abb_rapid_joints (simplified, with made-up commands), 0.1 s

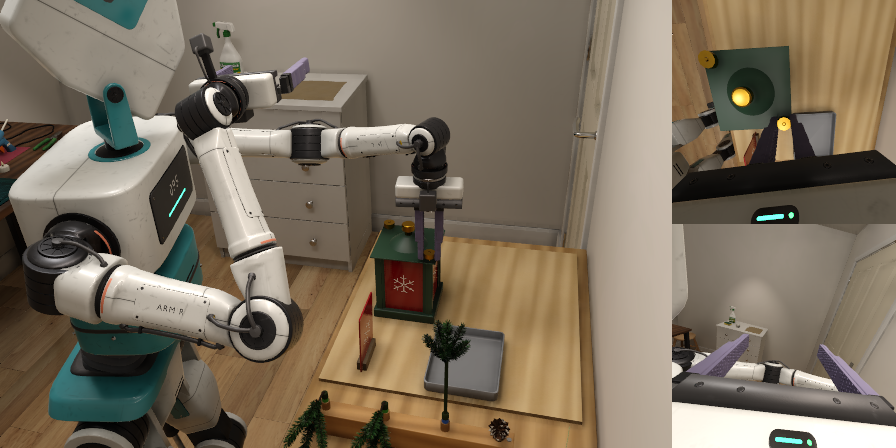R joints 78 13 -30 127 -105 66 22, 311 111 605, 17 98 -7, 98 -16 9, 128. L joints 78 18 -60 59 -114 105 117, 595 165 189, 0 0 -100, 99 -14 0, 22. Torso joints 386. Base. Camera 524 -963 924, -9 86 -50, 100 6 -7
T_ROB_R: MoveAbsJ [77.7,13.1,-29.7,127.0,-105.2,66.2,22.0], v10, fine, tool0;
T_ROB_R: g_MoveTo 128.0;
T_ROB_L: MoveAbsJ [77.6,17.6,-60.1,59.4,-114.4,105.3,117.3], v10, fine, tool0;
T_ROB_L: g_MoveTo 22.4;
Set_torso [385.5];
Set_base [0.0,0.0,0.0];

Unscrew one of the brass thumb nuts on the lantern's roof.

T_ROB_R: MoveAbsJ [77.7,13.1,-29.6,127.0,-105.1,66.3,22.0], v10, fine, tool0;
T_ROB_L: MoveAbsJ [76.6,16.7,-57.4,59.1,-116.9,106.7,143.2], v150, fine, tool0;
T_ROB_L: g_MoveTo 33.4;
Set_base [-0.1,0.0,0.0];
